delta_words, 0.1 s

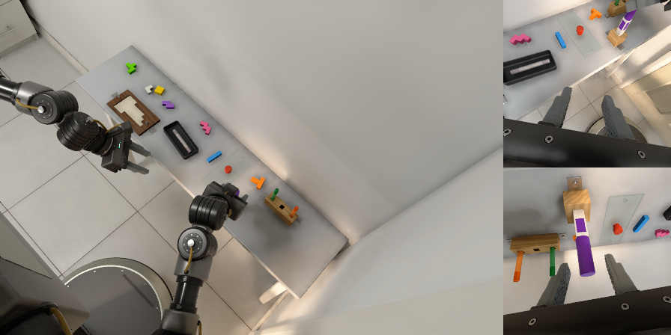R 69 989 390, 36 75 56, -84 0 54, 52. L -194 971 464, 64 77 1, 2 0 -100, 46. Base. Camera 1129, 11 90 43, 99 -12 0

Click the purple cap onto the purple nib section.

R left 5 up 10 near 8 B500500500
